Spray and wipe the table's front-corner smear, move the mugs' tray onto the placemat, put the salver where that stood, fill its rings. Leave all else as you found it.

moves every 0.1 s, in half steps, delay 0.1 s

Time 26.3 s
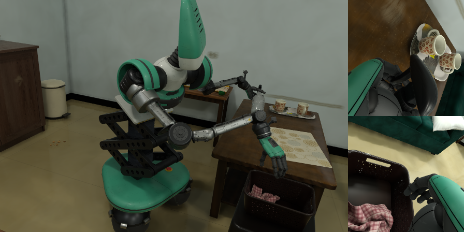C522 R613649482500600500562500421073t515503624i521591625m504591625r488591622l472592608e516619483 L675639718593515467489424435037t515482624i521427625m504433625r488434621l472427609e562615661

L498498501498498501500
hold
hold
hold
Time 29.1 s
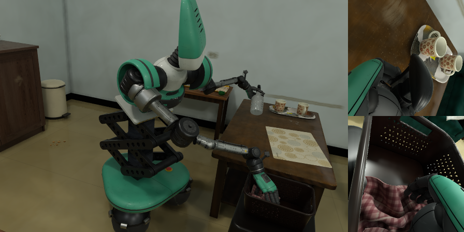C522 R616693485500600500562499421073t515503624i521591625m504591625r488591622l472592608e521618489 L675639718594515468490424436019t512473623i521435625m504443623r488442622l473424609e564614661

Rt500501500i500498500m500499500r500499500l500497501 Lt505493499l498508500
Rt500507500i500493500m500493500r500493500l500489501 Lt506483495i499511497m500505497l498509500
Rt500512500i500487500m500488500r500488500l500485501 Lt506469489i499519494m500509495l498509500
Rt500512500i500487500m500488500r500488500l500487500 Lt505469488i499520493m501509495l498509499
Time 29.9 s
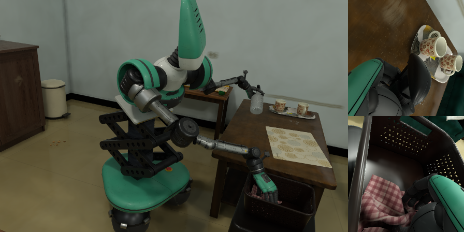C522 R616693485500600500562499421040t515519624i521574625m504574625r488575622l472576609e521618489 L675639718594515468490424436004t517464620i520440623m505449621r488443622l472428609e564614661

Rt500509498i500494499m500496499r500493500l500495500 Lm500502499
Rt501522495i500488498m500493499r500493500l500494500
Rt502527492i500485497m500491498r500494500l500494500
Rt503531488i499482495m500489497r500495500l500495500
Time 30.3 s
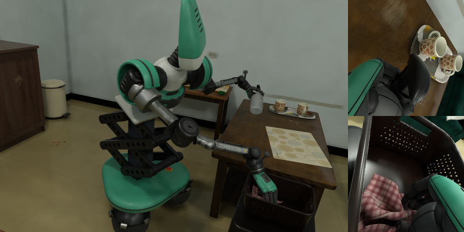C522 R616693485500600500562499421018t516534622i521565624m504569624r488568622l472570609e521618489 L675639718594515468490424436005t516464621i520439623m504450621r488443621l472429609e564614661

Rt503523489i499484495m500489497r500494500l500494500
Rt502517492i499486495m500491498r500494500l500494500
Rt503516492i500483494m500493499r500494500l501494500 Lt501479493m500503499
Rt503517491i500482494m500494499r500495500l501495500
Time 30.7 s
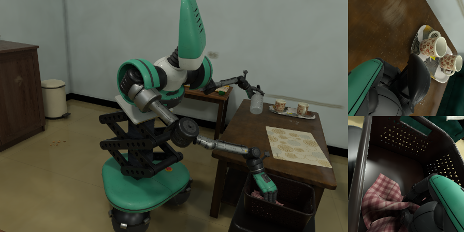C522 R616693485500600500562499421000t516547618i520560624m504558622r488562622l472563609e521618489 L675639718594515468490424436005t516464621i520439623m504450621r488443621l472429609e564614661

Rt503519490i500481493m500493498r500495500l500496500
Rt503520490i499480493m501493498r500496500l500496500
Rt503521489i498479492m501493498r500496500l500497500
Rm501492497l500497500
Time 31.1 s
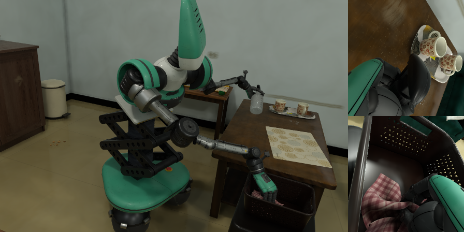C522 R616693485500600500562499421000t517548619i523559625m504556623r488556622l472558609e521618489 L675639718594515468490424436005t516465621i520440623m504450621r488443621l472429609e564614661

Rt503523488i498477491m500491497r500497500l500497500 Lt499486496i501509498m500501499l500505500
Rt504523487 Lt498492498i501506499m500499500
Ri502476490r500498500l500498500 Lt499495500i501504500m500498501l500504500
Rt505525486i504474489m501491496r500498500l500498500 Lt500496500i500502500m500497501l499503500
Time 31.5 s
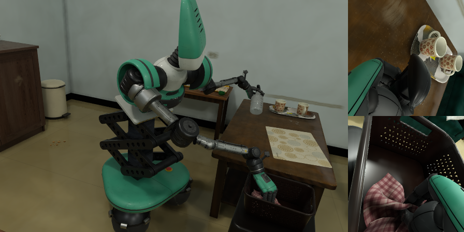C522 R616693485500600500562499421000t515547620i516560626m504554624r488553622l472554609e521618489 L675639718594515468490424436008t514467622i521439624m504449621r488443621l473427609e564614661

Rr500498500 Lt502496500i500501500m500498501
Rm501491496r500498500l500498500 Lt503495499i500502500
Rt502525486i497474489 Lt504495500i500503500
Lt503496500i500503500l498504500
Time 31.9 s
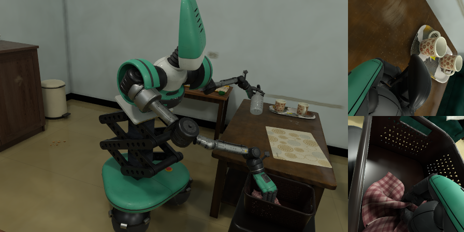C522 R616693485500600500562499421000t518548620i522560626m504552624r488550622l472552609e521618489 L675639718594515468490424436016t513471623i522435625m504445623r488443621l473426609e564614661

Rt502525485i497473488r500499500 Lt503496500m500501500l499504500
Rm500491496l500499500 L498498500500500500500t501497500i500502500l499502500
Rt502526485i497472488r500499500 Lt500499500i500501500m500501500l500499500
Lt500499499i500500499m500500499r500499500
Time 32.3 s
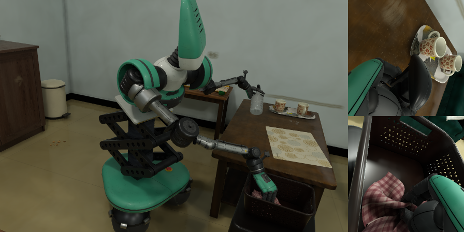C522 R616693485500600500562499421000t518548620i522560627m504551624r488550622l472551609e521618489 L675639718594515468490424435021t513474624i522433626m504444624r488443621l473426609e563614661

Rm501492496r500499499 Lt501499499i500499499m500499499r500498500l500498500
Rt503527484i498471487r500498499l500499500 Lt502499500i500499500m500499499r500497500l499498500
Ri498470487m502492496l500498500 Lt502500500i500498500m500500499r500497500
Rm502492496 Lt503499500l499500500
